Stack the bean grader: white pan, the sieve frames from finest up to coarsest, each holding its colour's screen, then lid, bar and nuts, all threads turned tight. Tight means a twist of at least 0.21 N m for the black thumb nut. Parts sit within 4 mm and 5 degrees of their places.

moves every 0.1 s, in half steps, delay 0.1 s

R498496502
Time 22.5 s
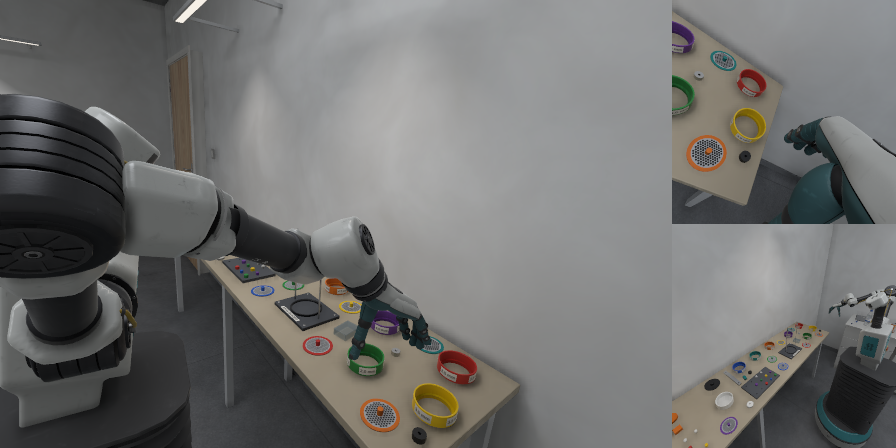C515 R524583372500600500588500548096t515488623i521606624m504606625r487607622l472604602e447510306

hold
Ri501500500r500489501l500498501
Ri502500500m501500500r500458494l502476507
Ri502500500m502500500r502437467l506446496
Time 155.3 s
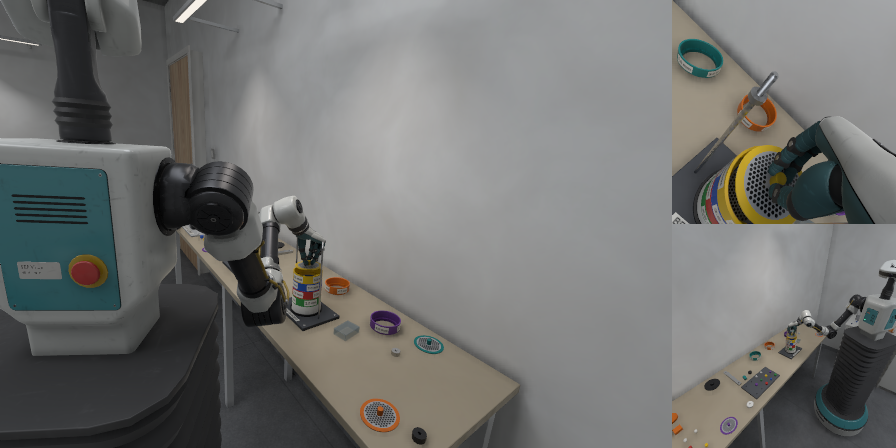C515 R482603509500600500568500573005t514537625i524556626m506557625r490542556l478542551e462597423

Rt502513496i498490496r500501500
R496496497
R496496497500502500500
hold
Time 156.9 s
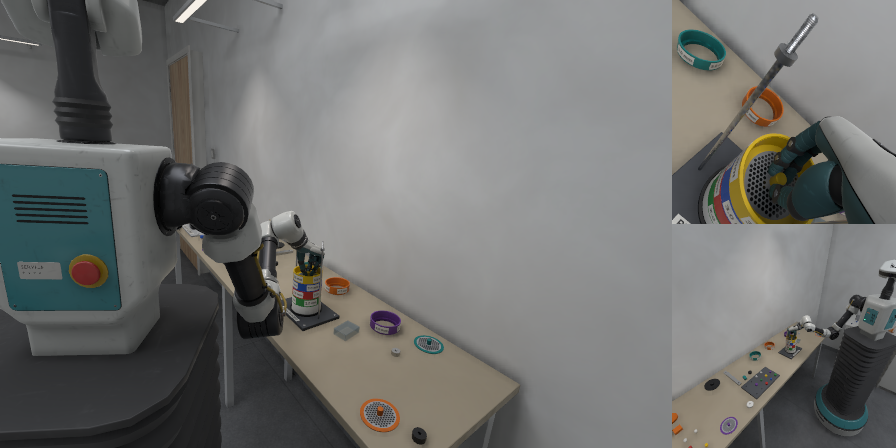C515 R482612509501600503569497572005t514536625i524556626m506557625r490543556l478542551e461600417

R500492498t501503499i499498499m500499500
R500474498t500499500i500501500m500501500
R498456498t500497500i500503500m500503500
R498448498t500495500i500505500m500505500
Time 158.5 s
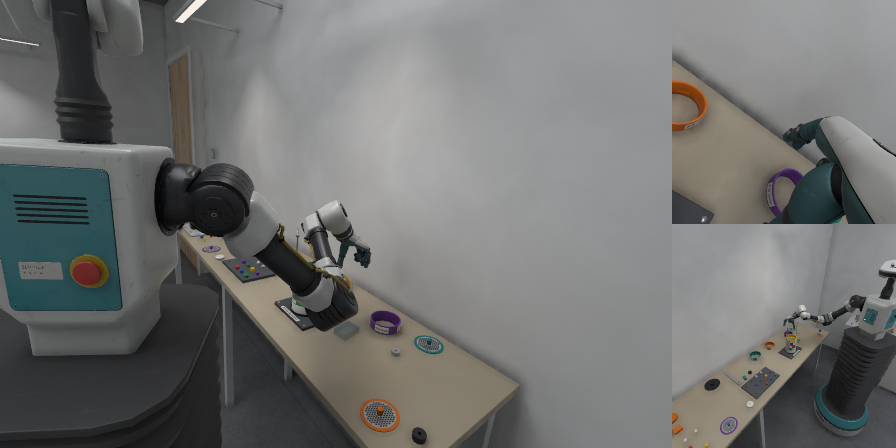C515 R521603500500600502580499561096t515487623i524606624m506606625r490541565l479539559e500586411

R579550459498522500500
R579558469500528500500
R576564477500530500500
R571572482498530500500
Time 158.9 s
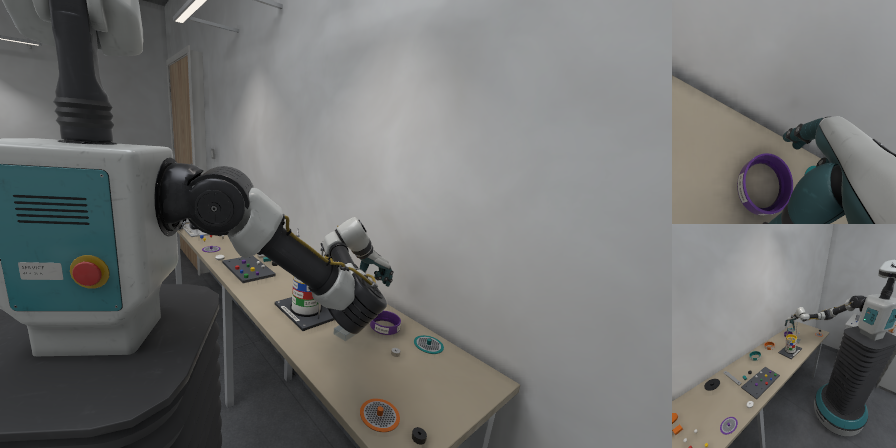C515 R538614493500600501589500546096t515488623i524606624m506606625r490541565l479539559e513578400

R560574489498530500500
R541564494500522498500
R521550497500512498500
R506526499
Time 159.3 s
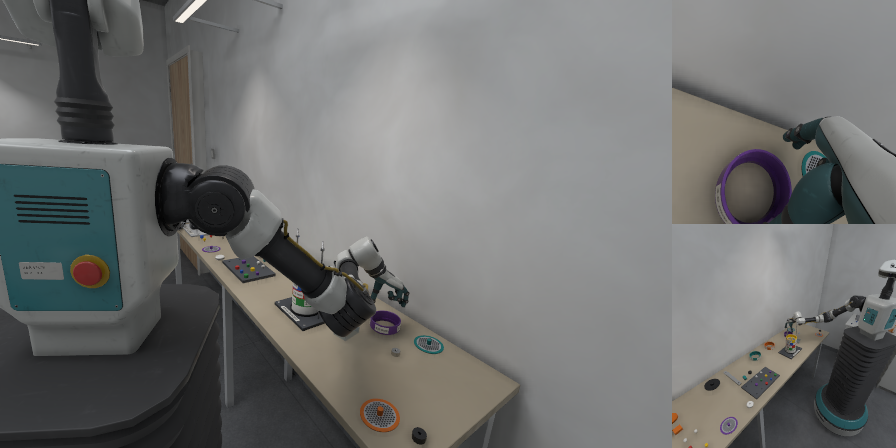C515 R550629490499600500596501529096t515488623i524606624m506606625r490541565l479539559e508582403

hold
hold
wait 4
R498498500
hold
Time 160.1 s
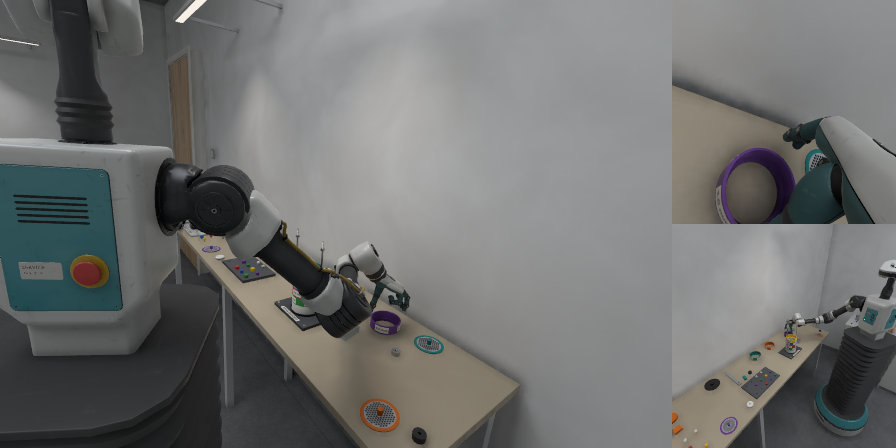C515 R550632490500600500596500529096t515488623i524606624m506606625r490541565l479539559e506584404

hold
hold
Rt500494498i498503499m498504500
hold
Rm498504499
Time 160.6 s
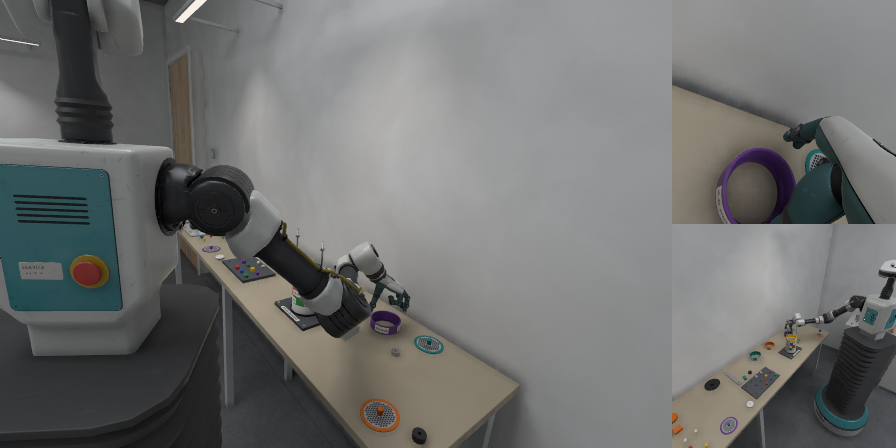C515 R550632491500600500596500529096t515485622i523607624m505608625r490541565l479539559e506584404

Ri500502499m499504499
Ri500502499
Rm500502500
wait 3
R500510500
R502524500
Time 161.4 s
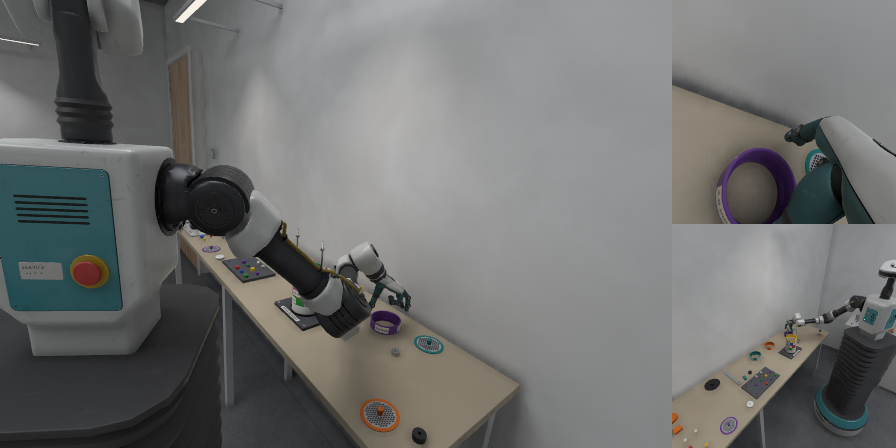C515 R550632491500600500596500529096t515482621i522607624m504613624r490541565l479539559e505584404

R500538500
R498544500
R494538497
R494524497
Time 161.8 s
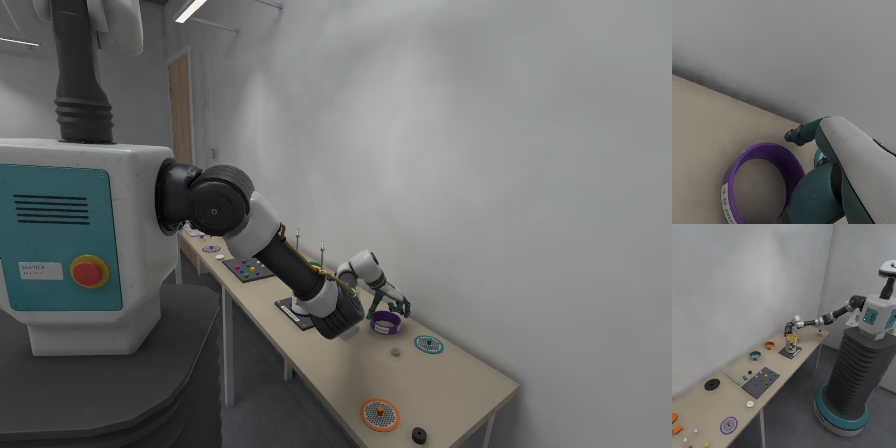C515 R551640491500600500596500529096t515482621i522607624m504613624r490541565l479539559e502587405

R496510497
hold
hold
hold
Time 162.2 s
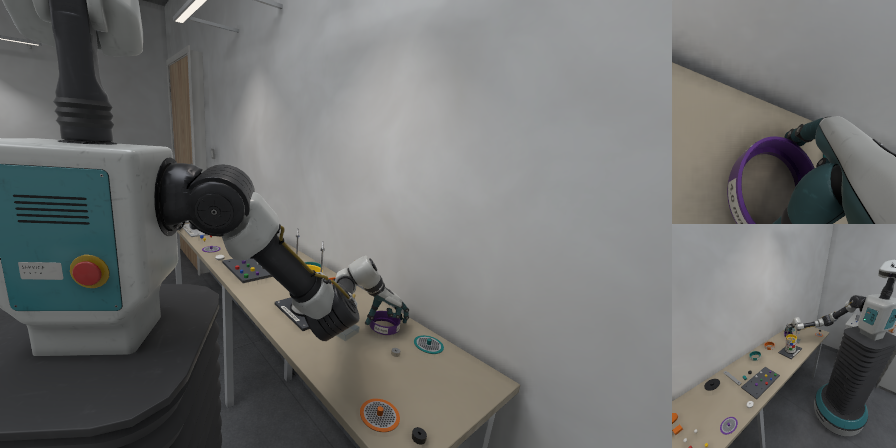C515 R550643491500600500596500529096t515482621i522608623m504613624r490541565l479539559e501588406

Rt500510504i502498501m503488501
hold
Rt500505502
R498498498m500495500
Rt500509503i500495502m500497501
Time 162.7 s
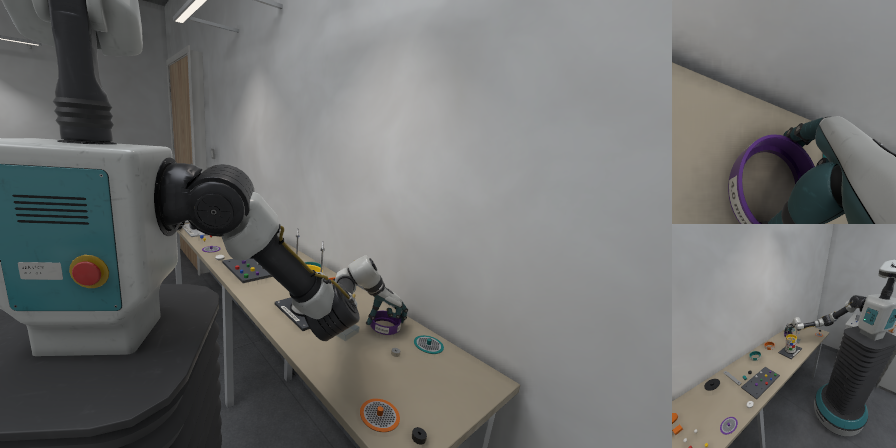C515 R550643491500600500596500529096t515486622i524607624m506602625r490541565l479539559e501588406

Rt500512504i500494502m500497501r500500499l500501499
Rt500513504m500497501r500500498l500501498
Rt500511503m500495500r500500497
R498492500t500511503i499494502m500494500l500500498
R498474500t501512503i499493502m500493500r499500498l500500498
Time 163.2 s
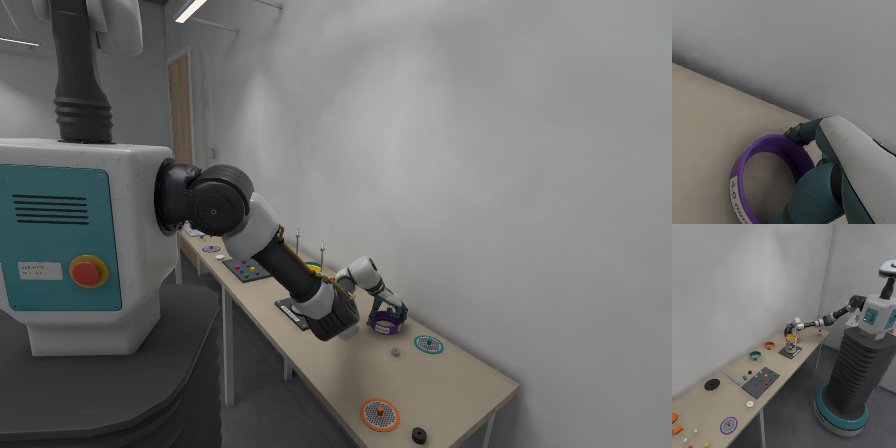C515 R550643490500600500596500529096t515488623i524606624m506603625r491541563l478540557e501588406

R496448499
R490422501500496500500t501514503i499492502m500492500r500501498l501501498
R481404503500490500500t500515503m500491500r500501498
R463402507500478500500t500516504
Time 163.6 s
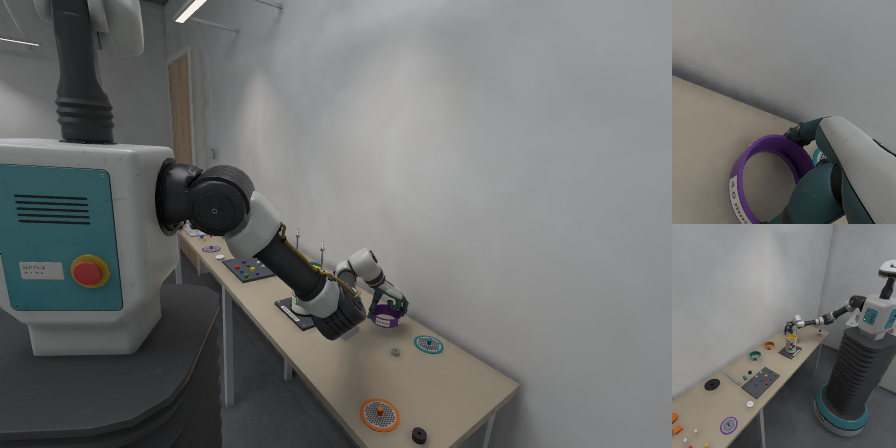C515 R549632491500600500595500530096t515489623i524605624m506602625r490541561l479540555e507583403

R444406512500468500500t499517504i500493503m500490501r500500499l500500499
R428416520498464500500t499519504i500492503m500489501r500500499l500500499
R423420529498464500500
R419428541500466500500t500521504i499489503m500487500r500501498l500501499
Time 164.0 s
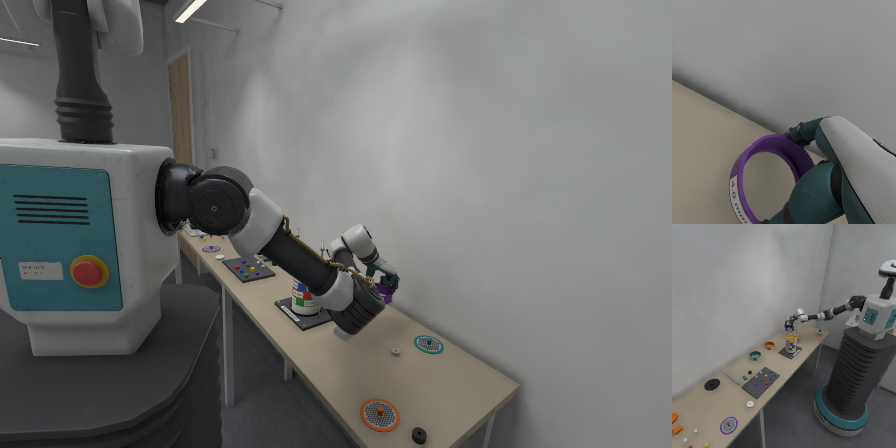C515 R537614494501600500586500551096t515489623i524606624m506602625r490541559l479540554e512579401

R416436548500470502500
R413448556500474502500t501523504i498488503m500486500l500500499
R412458562500478500500t501525504i498488503r500500499l500500499
R409470557500482500500
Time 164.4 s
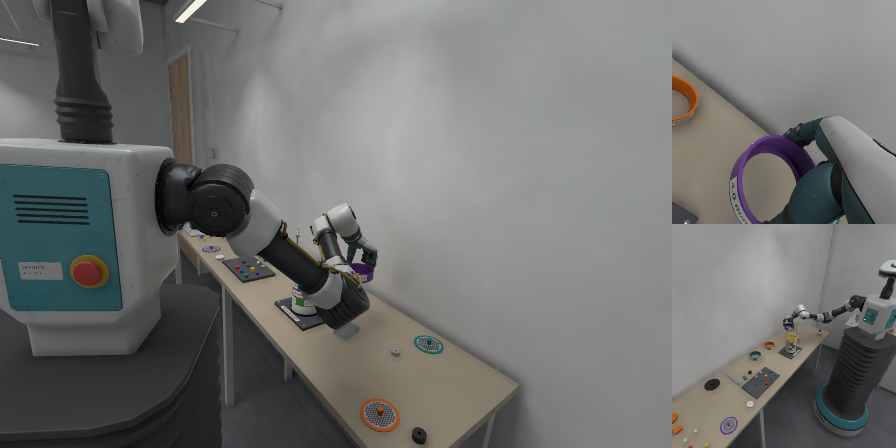C515 R520602504500600500574500567096t515490624i524605625m506602625r490542558l478541553e498585415

R406476549500484500500t500527504i499487503m501485500r500501499l500501499
R405480531500486500500
R401482512500484500500
R400486490502482500500
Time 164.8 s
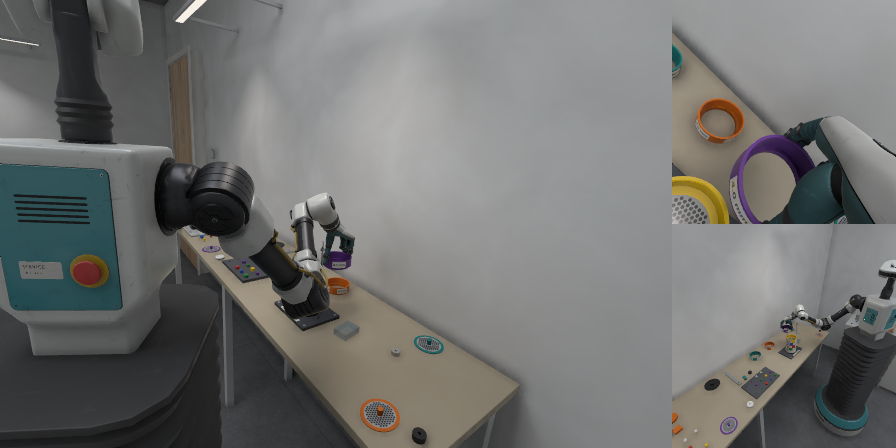C515 R504598513500600500567500575096t515490624i524604625m506602625r490543557l478542552e483589425

R404488476502482500500
R425498473500486500500
R451508479500490500500
R476520486
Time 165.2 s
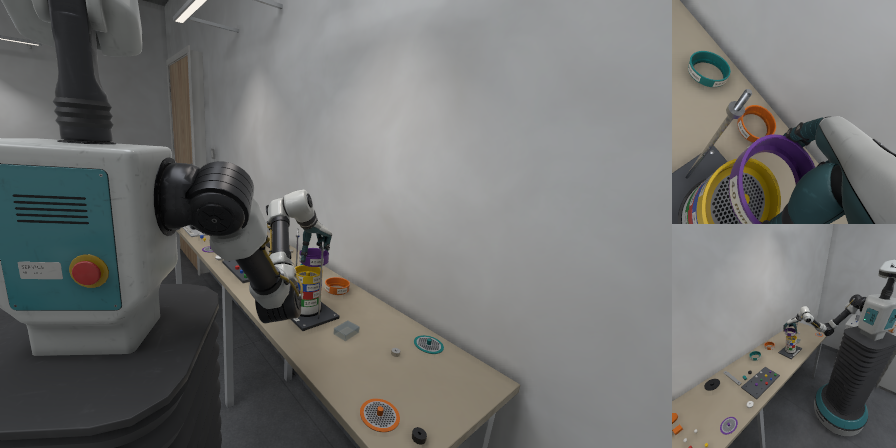C515 R484597510500600500557499582096t515490624i524604625m506602625r490543557l478542552e467596424

R491524495
R498516498
hold
hold
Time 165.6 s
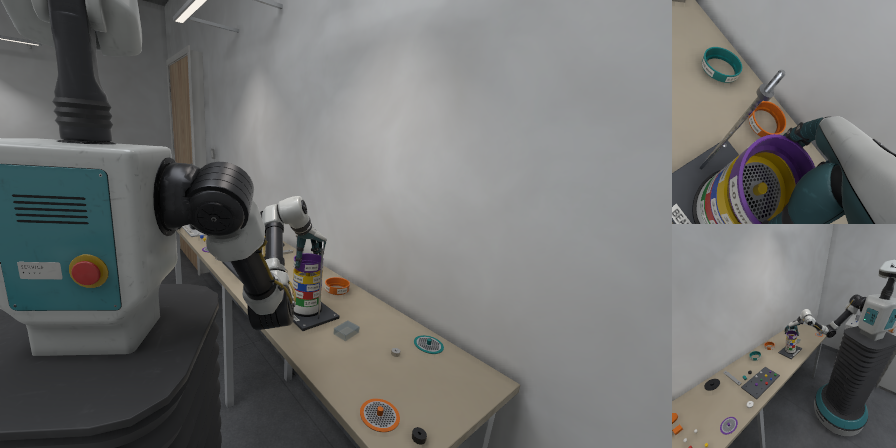C515 R482601509500600500556500583096t515490624i524604625m506602625r490543557l478542552e466597422

hold
hold
R498500498
R498504498502498502500
R498510498
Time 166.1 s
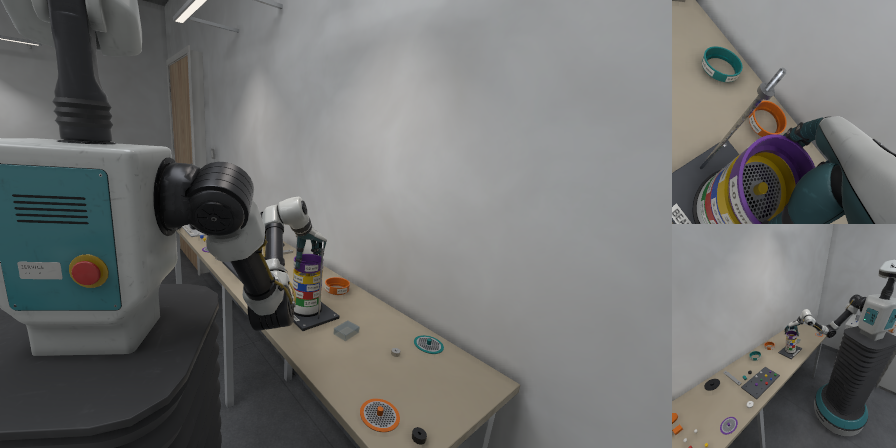C515 R482602509499600501555500583096t515490624i524604625m506602625r490543557l478542552e466597421

R498512498
R497512495
R497508495
R496502497t500526504m500484501r499500499l500500499
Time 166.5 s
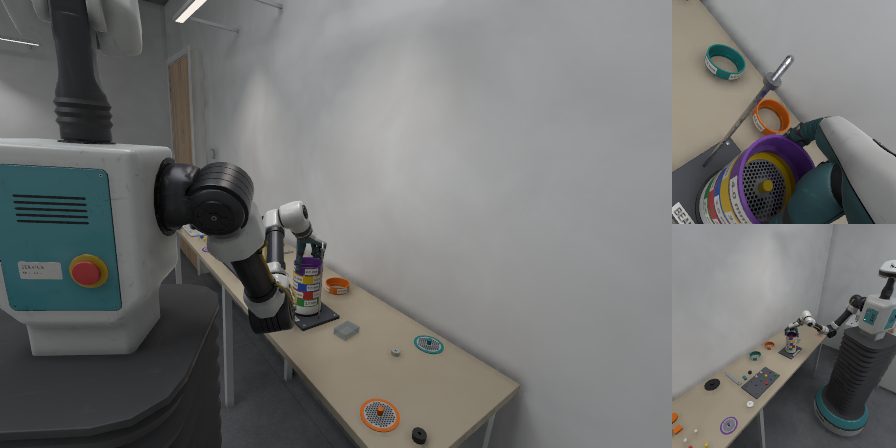C515 R482605509499600501555500584096t515490624i524604625m506602625r490543557l478542552e467598419

hold
hold
Rt501498499i500504498m500508499
Rt501485494i501507497m501511498l501500500
Rt500481492i502508497m501511498
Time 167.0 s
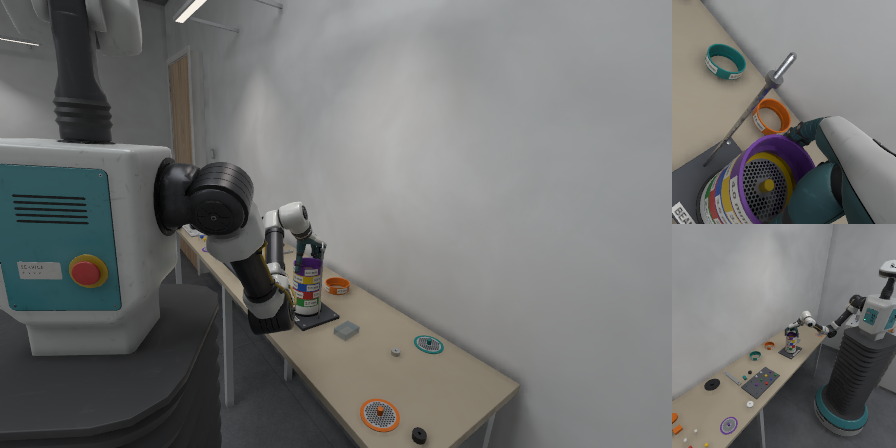C515 R482605509499600501555500584096t515487623i524607623m506607625r489543556l478542551e467598419

Ri502510496m500509498
Rt500498499i499505498m498503500
Rt501502501i497502499m498500501
Rt501504502i497499500m498498501
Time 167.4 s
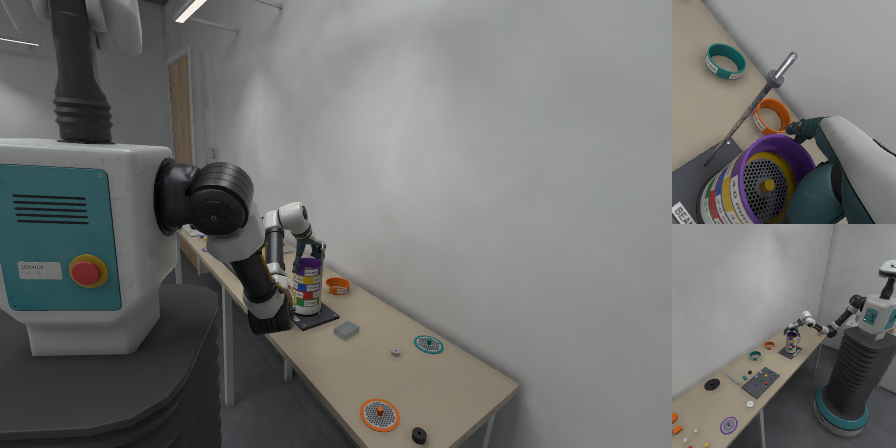C515 R482605509499600501555500584096t515476618i525616620m506615624r489543556l478542551e467598419

Rt501505502
hold
Ri500498501
hold
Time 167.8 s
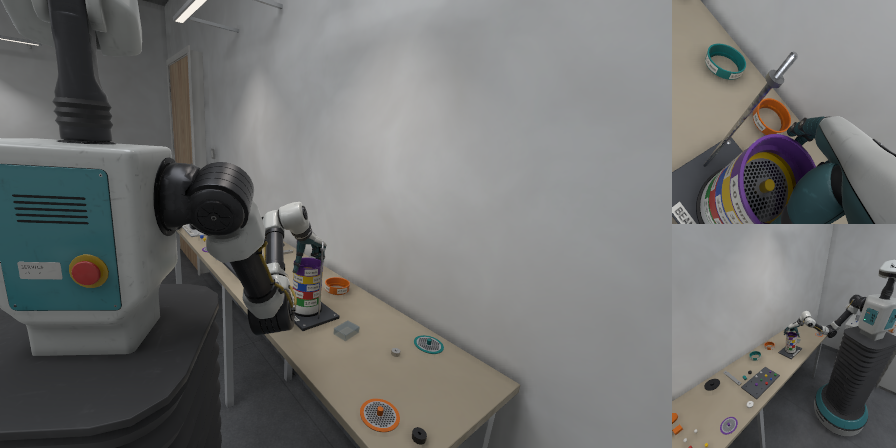C515 R482605509499600501555500584096t516481620i522615620m504613625r489543556l478542551e467598419

hold
R498482498
R498468498
R498454500
R498452498
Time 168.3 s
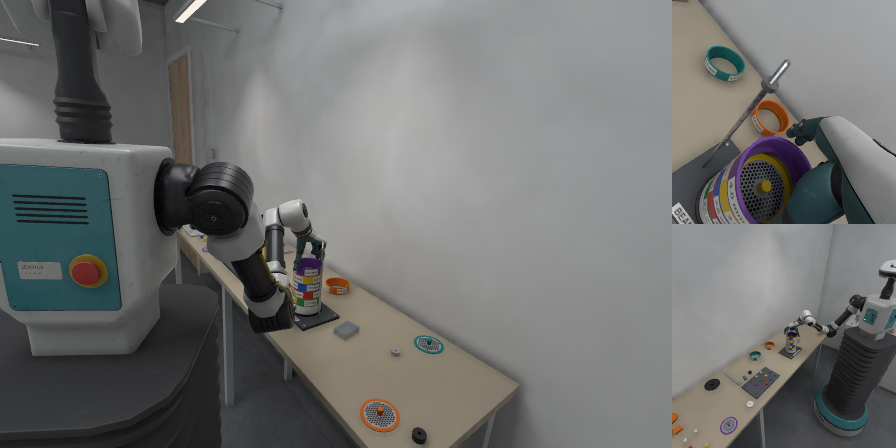C515 R482601509499600501555500584096t517481620i522613621m504613625r489543556l478542551e467597422

R498466498
hold
R498496498
hold
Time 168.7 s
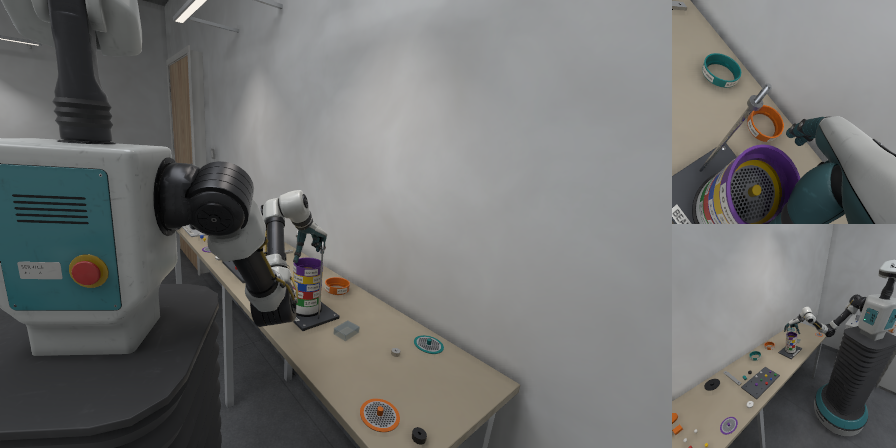C515 R482596509499600501555500584096t517481620i522613621m504613625r489543556l478542551e467596424

hold
R505494521500502500500t498518504i501476504m502481501r501497510l501497509
R511492546500504500500
R522490574500504498500t499517503i501481502
R525492591500506498500t500510501i500487500m500489500
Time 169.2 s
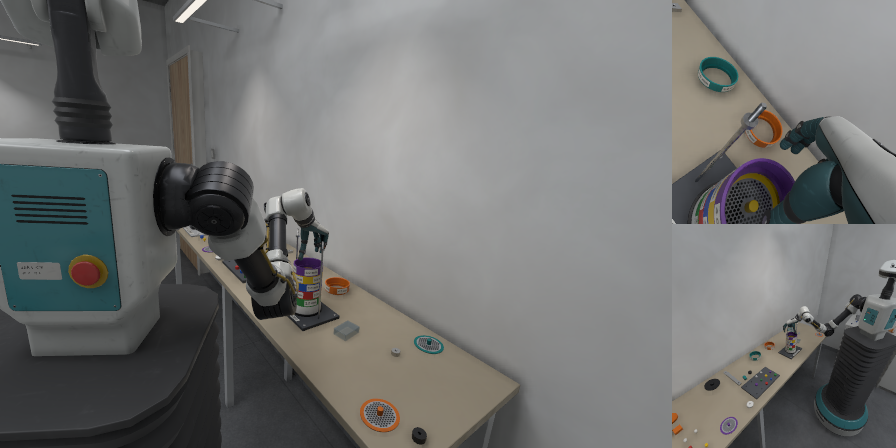C515 R485595518499600501556500583080t515498624i523589625m506595625r490540565l479539559e466591431

R526496597500506498500i500487500m500488499
R521502592500506498500i500487501m500488500
R516510573t500502498i500488500m500488500
R509514550502504498500t500508499i500495500m500488500
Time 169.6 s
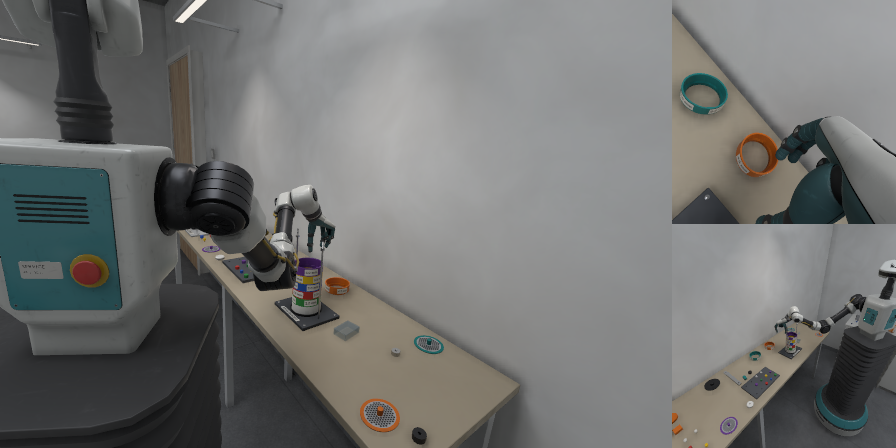C515 R489596535500600499559501580061t515504625i523576626m506583625r490540566l479539560e464582442

R504510525t500511500i500494500m500488500
Rt500512500m500495500
R498496498t500512500m500495500
R499496496500500500500t500511500
